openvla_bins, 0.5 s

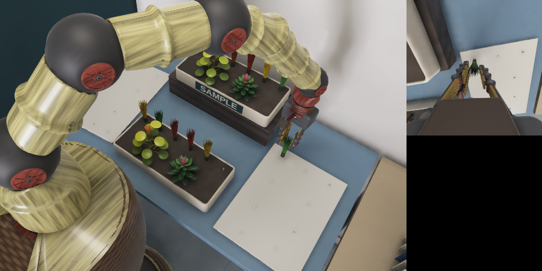R 277 17 1154, -3 58 82, 73 57 -38, 27. Base. Camera 1053, 3 -58 -82

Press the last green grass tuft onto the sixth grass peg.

83 123 90 126 159 172 0 128 128 128
